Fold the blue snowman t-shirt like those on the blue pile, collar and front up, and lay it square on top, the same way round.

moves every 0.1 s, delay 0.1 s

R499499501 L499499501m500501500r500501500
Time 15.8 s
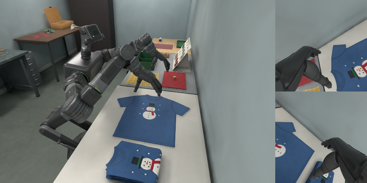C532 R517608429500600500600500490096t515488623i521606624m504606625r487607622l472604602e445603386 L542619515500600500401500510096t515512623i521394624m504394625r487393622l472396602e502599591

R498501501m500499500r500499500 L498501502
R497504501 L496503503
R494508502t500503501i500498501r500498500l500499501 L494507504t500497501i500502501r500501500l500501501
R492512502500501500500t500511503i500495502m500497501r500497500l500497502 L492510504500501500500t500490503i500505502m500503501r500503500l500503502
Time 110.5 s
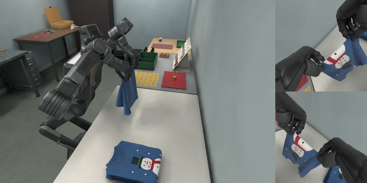C532 R485603450504598519600495503000t519544622i519559626m503556625r487551621l473553610e426596379 L494603485500600500409500541002t514459623i525443626m503442626r487448622l472448610e480558575

B497469500
B496460499
B495454499
B494448499
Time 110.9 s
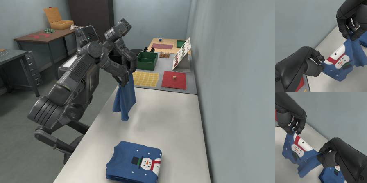C532 R482603435504598519600495503000t519544622i519559626m503556625r487551621l473553610e422596364 L491603470500600500409500541002t514459623i525443626m503442626r487448622l472448610e477558559

B494444500
B494441500
B494440499
B493439499
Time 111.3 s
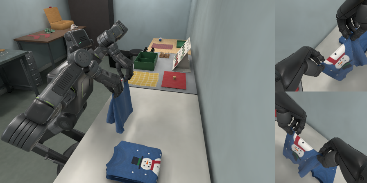C532 R477603410504598520600495503000t519544622i519559626m503556625r487551621l473553610e417596339 L486603444500600501409500541002t514459623i525443626m503442626r487448622l472448610e472558534

B493440499
B494442499
B494445499
B495449499
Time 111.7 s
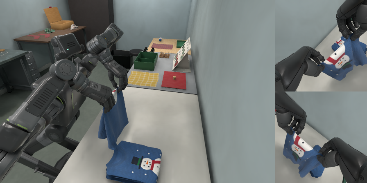C532 R471603382505598520600495502000t519544622i519559626m503556625r487551621l473553610e411595314 L480603417500600501409500542002t514459623i525443626m503442626r487448622l472448610e466558509

B495456500
B496463500
B497471500
L500498504499500500500 B498479499
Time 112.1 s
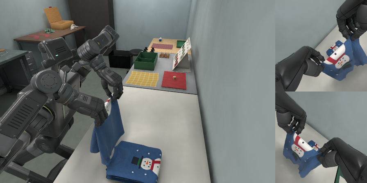C532 R467603368505598520600495502000t519544622i519559626m503556625r487551621l473553610e408595298 L476603403500600501409500542002t514459623i525443626m503442626r487448622l472448610e463558493

L500499503 B498487500
hold
hold
hold
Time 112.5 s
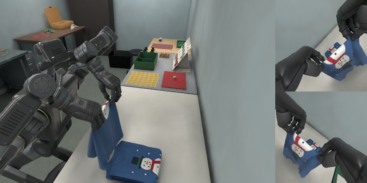C532 R467603365505598519600495502000t519544622i519559626m503556625r487551621l473553610e407595295 L476603400500600500409500542002t514459623i525443626m503442626r487448622l472448610e462559490

hold
hold
hold
hold
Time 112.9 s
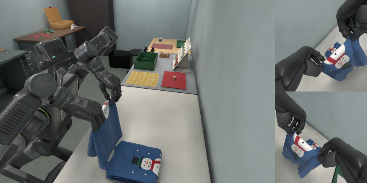C532 R467603365505598520600495502000t519544622i519559626m503556625r487551621l473553610e407596295 L476603400500600500409500542002t514459623i525443626m503442626r487448622l472448610e462558490

hold
hold
L499499501
hold
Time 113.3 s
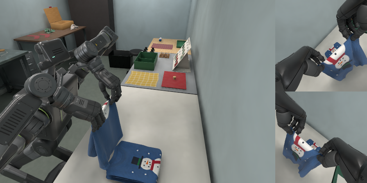C532 R467603365505598519600495502000t519544622i519559626m503556625r487551621l473553610e407595295 L476603400500600500409500542002t514459623i525443626m503442626r487448622l472448610e462558490

hold
hold
hold
hold
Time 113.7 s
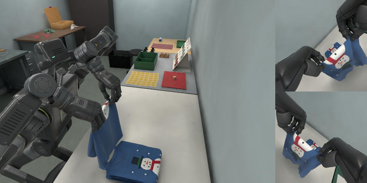C532 R467603365505598520600495502000t519544622i519559626m503556625r487551621l473553610e407595295 L476603400500600500409500542002t514459623i525443626m503442626r487448622l472448610e462558490

hold
hold
R499499501
R497500502 L497500503
R494502503 L495502504
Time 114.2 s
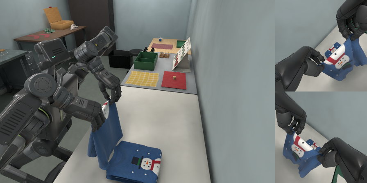C532 R467603365505598520600495502000t519544622i519559626m503556625r487551621l473553610e407596295 L476604400500600500409500542002t514459623i525443626m503442626r487448622l472448610e462558490

R492504505 L492504505
R490505505 L489506506
R490508505 L489508506
R491511505499499500500 L490511505500499500500
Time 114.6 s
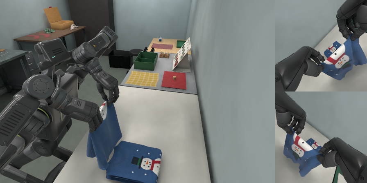C532 R463606367505598519600495502000t519544622i519559626m503556625r487551621l473553610e405597294 L472606402500600500409500542002t514459623i525443626m503442626r487448622l472448610e462558491

R493516504 L493516503
R495519503 L495520502
R497519502 L497519502
R499515501 L500515502
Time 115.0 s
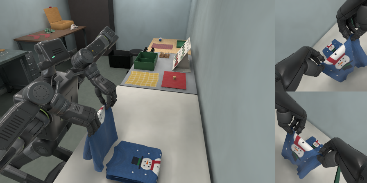C532 R461614367504598519600495503000t519544622i519559626m503556625r487551621l473553610e403600293 L470614402500600500409500541002t514459623i525443626m503442626r487448622l472448610e463559491

R505510500 L505511500
R510506498 L510507499
R517503496 L516503497e504504498
R521502495 L521502496e505505498
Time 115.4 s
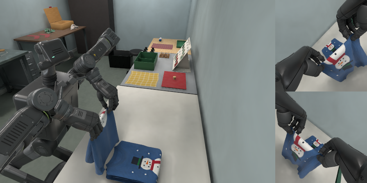C532 R466617366504598519600495503000t519544622i519559626m503556625r487551621l473553610e404602293 L475617401500600500409500541002t514459623i525443626m503442626r487448622l472448610e465561490

R524501495 L524501495e506506497
R524502495 L524502495e508508495
R522503495 L522503495e508508496
R520504495500500500500 L520504495e507507496
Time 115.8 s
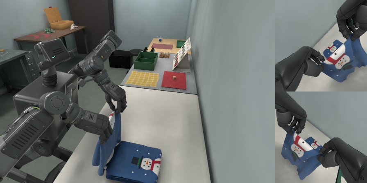C532 R474618364504598519600495503000t519544622i519559626m503556625r487551621l473553610e407601293 L483618399500600500409500541002t514459623i525443626m503442626r487448622l472448610e468564489

R518505496501500501500 L519504496500500501500e507508496
R518505496501500502500 L518506497500500503500e508509495
R518506496501501503500 L518507496500500503500
R518507496501501503500 L518507496501500503500
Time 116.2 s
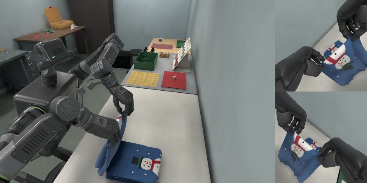C532 R483621362500598520600499503000t519544622i519559626m503556625r487551621l473553610e411601294 L492621397496600501409496541002t514459623i525443626m503442626r487448622l472448610e471568487

R517508497500500503500 L517508497501500503500
R516509497500500502500 L516509497
R515509497500500502500 L515509497500500502500
R514510497501500502500 L514510497500500502500
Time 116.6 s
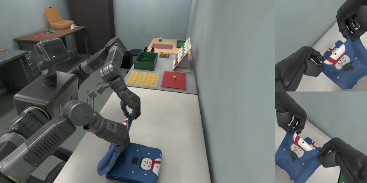C532 R489625361497598521600502503000t519544622i519559626m503556625r487551621l473553610e414602295 L498625395493600502409493541002t514459623i525443626m503442626r487448622l472448610e474572485

R514511497501500502500e505498502 L515511497500500503500
R514513497501500502500e505498502 L514513497501500502500
R513512497500500502500e508502502 L513513498501500502500
R512512497500500502500e509504502 L512512498500500502500
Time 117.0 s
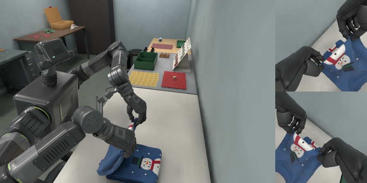C532 R495631359493597522600506503000t519544622i519559626m503556625r487551621l473553610e417601295 L504631394489599503410488541002t514459623i525443626m503442626r487448622l472448610e477576482

R510511498500500502500e507504501 L510511499500500502500i495518492
R508509499e504501501 L508510499
R505507500 L505507499
R503505500500501500500 L503505500500500500500
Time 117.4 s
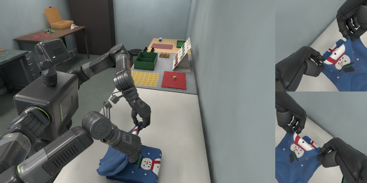C532 R499635358492597522600508503000t519544622i519559626m503556625r487551621l473553610e419602296 L507635393487599503410487541002t513459623i524443626m503442626r487448622l472448610e479580481

hold
hold
hold
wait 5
R502499500501499501500 L502499500500500501500
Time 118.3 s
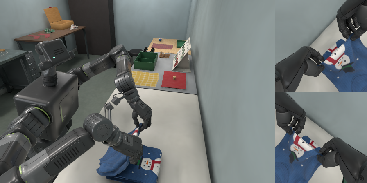C532 R499635358492597522600508503000t519544622i519559626m503556625r487551621l473553610e420602296 L508635393487599503410487541002t513459623i524443626m503442626r487448622l472448610e479580480

R505499499501499502500 L505499499501499502500
R509500497 L509500498501499502500e501503492
R511500496500500502500 L512501497501500502500e501503490
R513501496500500503500 L514502497501500503500
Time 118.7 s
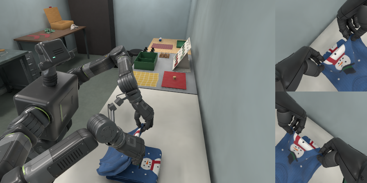C532 R503636356489597523599511504000t519544622i519559626m503556625r487551621l473553610e422602297 L512636391484599504410483541002t513459623i524443626m503442626r487448622l472448610e480582478

R514503496501500503500 L514503496501500503500
R515505496501500503500 L514505497500500503500
R514507496501500503500 L514506497500500503500
R513509498501500504500 L513509497501500504500
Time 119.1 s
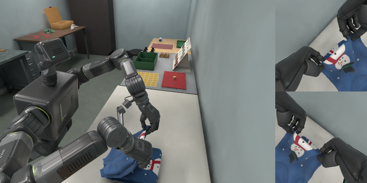C532 R508638355485596524599515504000t519544622i519559626m503556625r487551621l473553610e427602299 L517638390479598505411479540002t513459623i524443626m503442626r487448622l472448610e481586474

R512512498501500504500 L512511498501500504500
R511513498500500504500 L511514498501500504500
R511514498501501504500 L511514499501500503500
R510514498501500504500 L510515498501500504500
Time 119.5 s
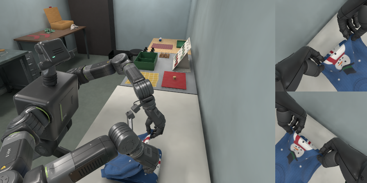C532 R513644354479594526598521504000t519544622i519559626m503556625r487551621l473553610e431603301 L522644388474596507412473540002t513459623i524443626m503442626r487448622l472448610e483591469

R510514498501500504500 L510514498501500504500e504522487
R509514498501500504500 L509514498501500504500e505527486
R509514499501500504500 L509515499501500504500t506470485e503525487
R509514499501500504500 L509515500501500504500e501519485
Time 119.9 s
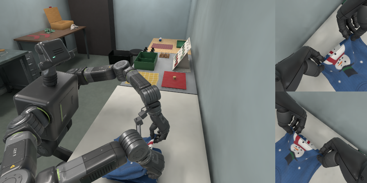C532 R517650353473592527596527505000t519544622i519559626m503555625r487551621l473553610e436605303 L526650387468594508414468540002t513459623i524443626m503442626r487448622l472448610e484600465

R508515499500500504500 L508515499501500504500
R508515498500500504500 L508515499501500503500i496519492
R508514498501500504500 L507514499501500503500
R507515499501500504500 L507515500501500504500
